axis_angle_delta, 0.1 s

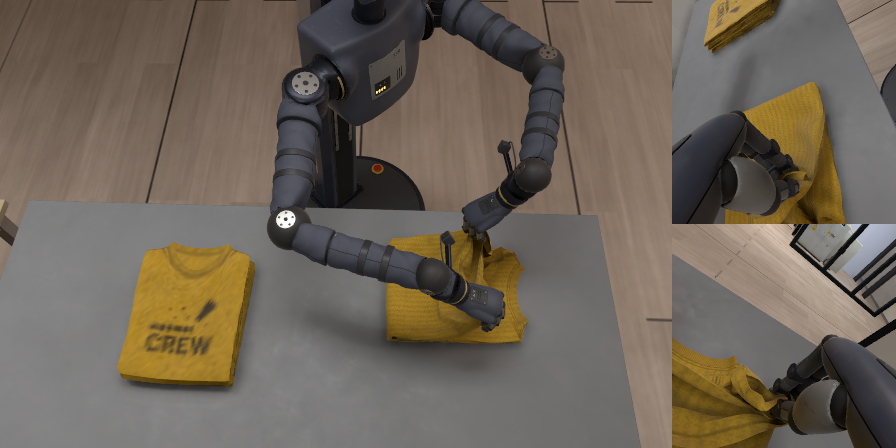R 675 -248 957, 13 10 -99, 80 57 16, 0, tips 14 41 125, 23 51 126, 3 51 125, -13 47 122, -28 49 110. L 522 -94 959, 6 12 -99, 47 87 13, 0, tips 14 -38 125, 21 -52 126, 4 -51 125, -12 -47 122, -28 -49 109. Base. Camera 802 -753 2179, -37 30 -88, 68 73 -4

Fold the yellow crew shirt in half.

right position: 1.3 1.3 -1.9; rotation: 0.51 -0.68 0.54 1.9; thumb: 0.4 3.3 -1.7; index: -0.4 -1.9 -0.9; middle: 0.1 -0.9 -0.5; ring: 0.0 0.0 0.0; little: 0.0 0.0 0.0
left position: 1.3 1.2 -1.9; rotation: 0.74 -0.51 0.45 1.1; thumb: 0.5 -3.3 -1.6; index: -0.2 2.0 -0.9; middle: 0.1 0.8 -0.4; ring: 0.0 0.0 0.0; little: 0.0 0.0 0.0
base: 0.0 0.0 0.0
